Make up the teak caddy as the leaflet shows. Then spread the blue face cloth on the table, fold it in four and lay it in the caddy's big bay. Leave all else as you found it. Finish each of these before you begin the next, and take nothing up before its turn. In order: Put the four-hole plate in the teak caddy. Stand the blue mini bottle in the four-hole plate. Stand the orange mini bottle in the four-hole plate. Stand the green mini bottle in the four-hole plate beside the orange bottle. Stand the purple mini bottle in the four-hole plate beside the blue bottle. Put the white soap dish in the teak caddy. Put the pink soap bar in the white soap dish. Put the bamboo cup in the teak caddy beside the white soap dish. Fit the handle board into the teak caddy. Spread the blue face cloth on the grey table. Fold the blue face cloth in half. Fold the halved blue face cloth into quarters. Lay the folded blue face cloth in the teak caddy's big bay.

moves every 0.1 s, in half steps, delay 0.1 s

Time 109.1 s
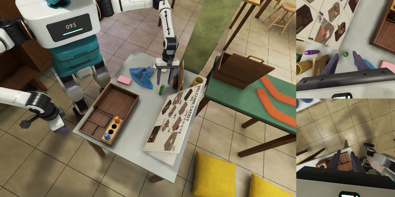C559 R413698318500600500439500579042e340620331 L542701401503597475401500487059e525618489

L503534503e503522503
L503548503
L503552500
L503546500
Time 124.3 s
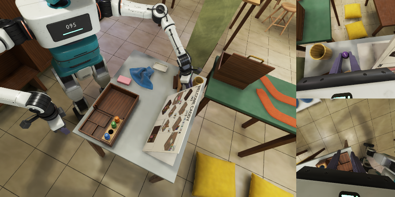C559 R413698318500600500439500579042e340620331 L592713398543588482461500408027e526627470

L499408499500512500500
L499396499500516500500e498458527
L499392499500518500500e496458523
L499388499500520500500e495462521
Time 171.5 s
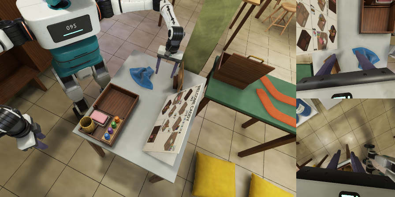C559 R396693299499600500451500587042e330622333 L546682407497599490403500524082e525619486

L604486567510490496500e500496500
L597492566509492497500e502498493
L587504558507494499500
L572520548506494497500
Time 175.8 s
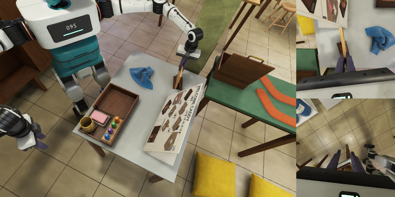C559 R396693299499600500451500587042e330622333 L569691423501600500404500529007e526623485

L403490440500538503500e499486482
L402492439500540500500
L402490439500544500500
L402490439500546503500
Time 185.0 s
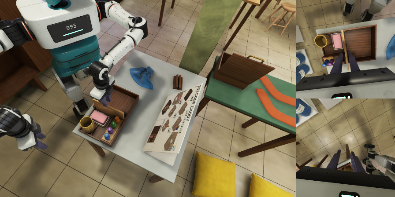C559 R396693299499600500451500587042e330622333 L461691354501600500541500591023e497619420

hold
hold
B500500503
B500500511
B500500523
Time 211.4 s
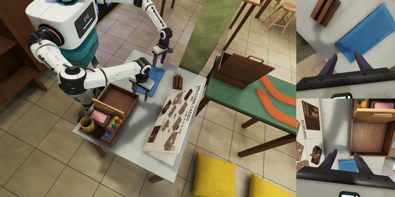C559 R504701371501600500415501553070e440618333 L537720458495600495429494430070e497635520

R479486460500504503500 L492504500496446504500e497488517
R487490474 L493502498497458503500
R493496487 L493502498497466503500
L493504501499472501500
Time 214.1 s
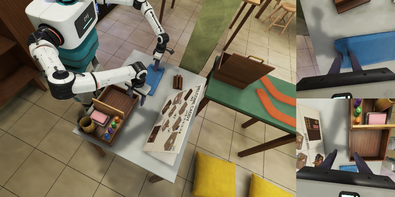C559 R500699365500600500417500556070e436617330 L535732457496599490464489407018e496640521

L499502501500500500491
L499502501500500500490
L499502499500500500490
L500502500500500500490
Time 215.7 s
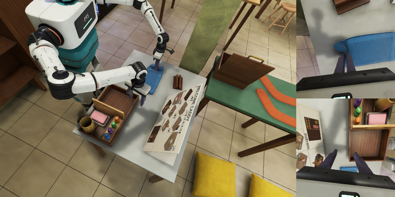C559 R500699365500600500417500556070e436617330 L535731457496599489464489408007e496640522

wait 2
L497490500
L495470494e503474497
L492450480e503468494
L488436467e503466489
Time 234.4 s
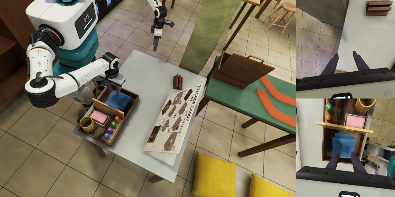C559 R468706377499600500408499540043e422620322 L529699481500600500498500400060e488620543

R504538496
R500534500
R500536503
R501538501
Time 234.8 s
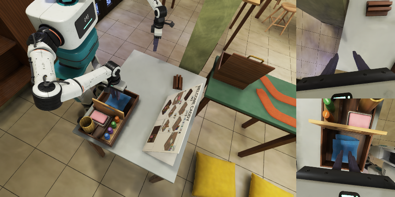C559 R468715377500600500408500540020e424623322 L529699481500600500498500400060e488620543

R500540500
R499538499
R500536500e507512502
R500530500e508506503
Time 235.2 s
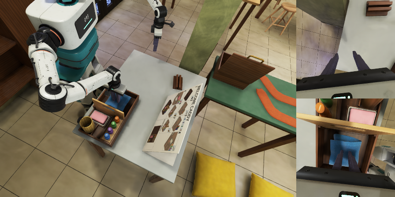C559 R468724377500600500408500540020e426628323 L529699481500600500498500400060e488620543

R500520500
R500510500
R500502500
R500486500
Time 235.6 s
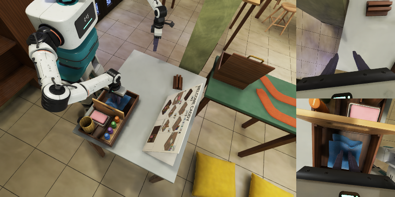C559 R469727377500600500408500540020e427628323 L529699481500600500498500400060e488620543

R500466500
R500450500
R500442500
R500452500
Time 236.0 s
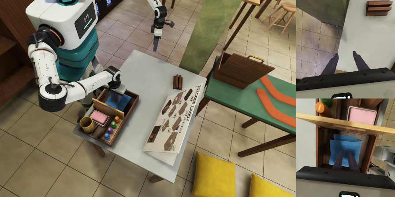C559 R469719377500600500409500540020e424624322 L529699481500600500498500400060e488620543

R499466499
R500482500
hold
hold
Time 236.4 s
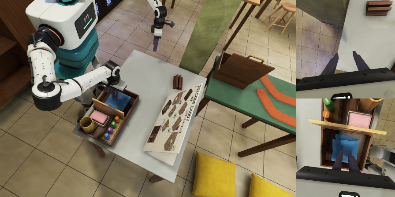C559 R469713377500600500408500540020e423623321 L529699481500600500498500400060e488620543

hold
R500480500500500500540
R499456501500500500540
R494428505500500500540e486466499
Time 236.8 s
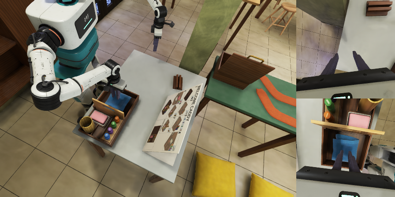C559 R469710377500600500408500540020e423622321 L529699481500600500498500400060e488620543

R488408514501500501540e484458501
R469408531501500501539e488460505
R452418548e495460510
R446436556
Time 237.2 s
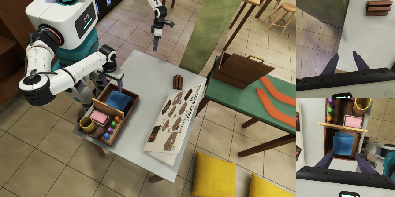C559 R462689383500600500408500540085e419612322 L529699481500600500498500400060e489620543

R449454553
R460470540
R475482526
R487492512
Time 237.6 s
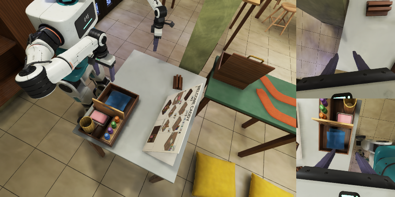C559 R453681392500600500408500540085e421606325 L529699481500600500498500400060e489620543

hold
R500500500500500500500
hold
hold
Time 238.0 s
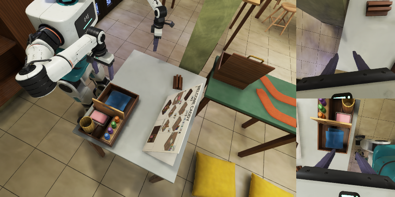C559 R453681393500600500408500540085e421606325 L529699481500600500498500400060e489620543

hold
hold
hold
hold
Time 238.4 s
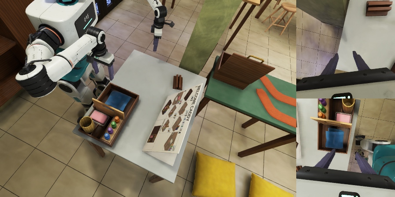C559 R453681393500600500408500540085e421606325 L529699481500600500498500400060e488620543

hold
hold
hold
hold
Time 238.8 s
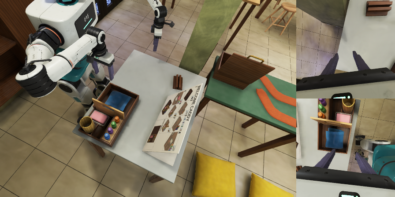C559 R453681393500600500408500540085e421606325 L529699481500600500498500400060e488620543

done
